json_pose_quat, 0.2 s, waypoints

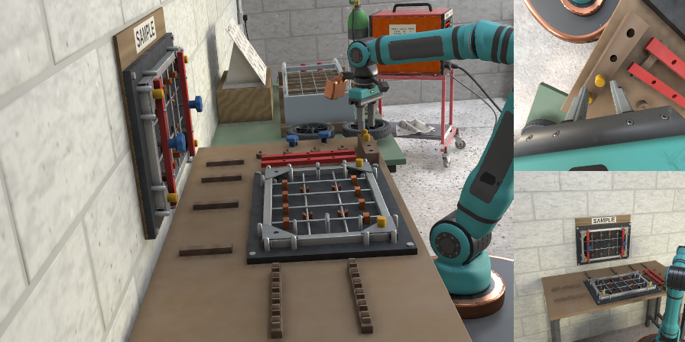R 317 -204 92, 0 0 -100, 64 77 0, 38. Camera 380 1728 663, 14 -93 -34, -99 -12 -8
{"arm": {"position": [0.317, -0.204, 0.092], "rotation": [0.002, 0.340, 0.940, 0.000], "gripper": 0.038}}

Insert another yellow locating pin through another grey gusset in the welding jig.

{"arm": {"position": [0.317, -0.203, 0.082], "rotation": [0.002, 0.342, 0.940, 0.001]}}
